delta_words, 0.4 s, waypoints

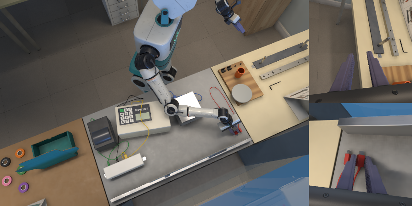R 516 1435 312, 53 82 -22, -82 42 -39, 20. L 574 1243 980, 68 72 -12, 34 -46 -82, 30. Base. Camera 1458, -1 94 34, 100 1 0

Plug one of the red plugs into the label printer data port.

R right 1 away 1 tipnear 1 close 6 L right 0 cw 1 B499500500
